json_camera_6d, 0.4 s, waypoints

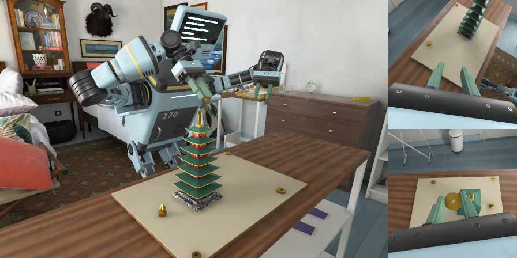R 36 -109 779, 53 83 -16, -58 22 -78, 35. L 287 -137 1033, -33 88 -35, -88 -15 45, 37. Base. Camera 477, 2 -96 -29
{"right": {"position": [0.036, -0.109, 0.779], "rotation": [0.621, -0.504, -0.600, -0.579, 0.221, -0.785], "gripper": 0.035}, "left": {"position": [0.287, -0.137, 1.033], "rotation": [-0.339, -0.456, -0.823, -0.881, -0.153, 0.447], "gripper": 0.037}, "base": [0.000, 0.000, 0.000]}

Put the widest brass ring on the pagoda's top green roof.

{"right": {"position": [0.018, -0.081, 0.739], "rotation": [0.514, -0.470, -0.717, -0.745, 0.171, -0.645], "gripper": 0.028}, "left": {"position": [0.287, -0.137, 1.032], "rotation": [-0.343, -0.455, -0.822, -0.878, -0.154, 0.452], "gripper": 0.037}, "base": [0.000, 0.000, 0.000]}
